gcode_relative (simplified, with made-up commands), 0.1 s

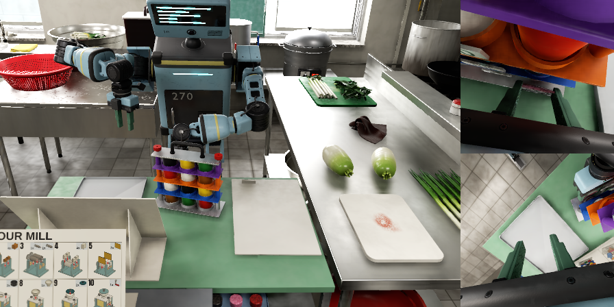R 455 -240 1118, 0 -1 -100, 52 86 -1, 42. L 523 -61 894, 49 -13 -86, -26 -96 -1, 49. Base. Camera 1811 77 1733, -88 5 -47, 4 100 3

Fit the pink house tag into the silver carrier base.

T2 G91 G1 X0.0 Y0.0 Z0.0 A0.0 B0.0 C0.0 S38.8
